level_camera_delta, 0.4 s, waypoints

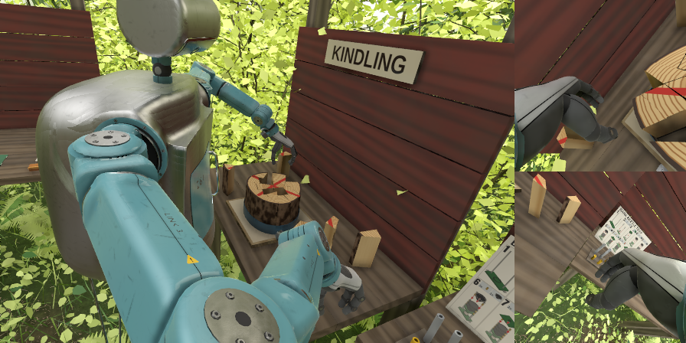R 201 509 395, 0 100 -2, 96 0 28, 39, tips 15 20 125, 21 74 126, 4 73 125. L 151 511 1097, 0 100 -1, -99 0 -15, 58, tips 15 -10 124, 21 -83 126, 4 -83 125. Base. Camera 1487, 4 46 89, 100 -8 0

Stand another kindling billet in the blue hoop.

R500500500500500500501t500500500i500500500m500500500 L524507647500450500500t500500500i500500500m500500500 B500500500
